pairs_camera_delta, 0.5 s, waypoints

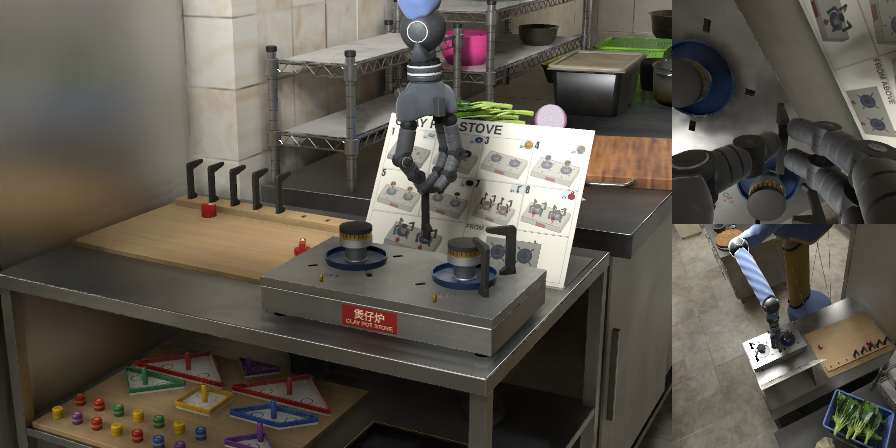R 163 -75 1810, 7 95 31, 89 -20 42, 3, tips 0 -14 176, 15 12 178, -15 11 178. Base. Camera 1450, -2 -96 -29

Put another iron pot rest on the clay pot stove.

position x=+32 y=+33 z=-49 rotation rx=+0.7 ry=+10.8 rz=+3.1 grip=-3 thumb thumb_x=+0 thumb_y=+13 thumb_z=-6 index index_x=+0 index_y=-10 index_z=-4 middle middle_x=+0 middle_y=-11 middle_z=-4 | base forward=+0 left=+0 turn_left=+0.0
